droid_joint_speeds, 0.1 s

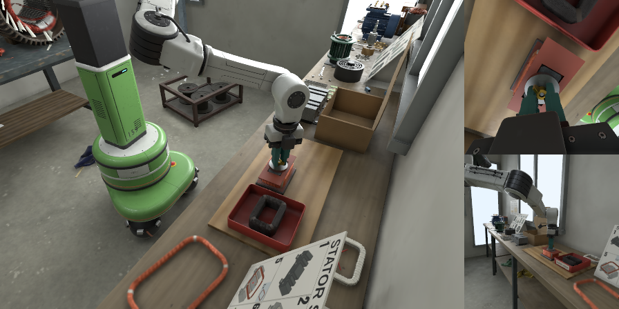R joints 64 81 -112 101 76 -71 91, 817 -188 90, 0 0 -100, -76 -65 0, 16. Torso joints 482. Base. Camera 968 -796 636, -34 67 -65, 89 47 1

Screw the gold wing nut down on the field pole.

[-0.02, -0.06, 0.07, -0.03, -0.02, -0.14, 1.91, 0.49, -0.005, 0.000, 0.000, 0.00]
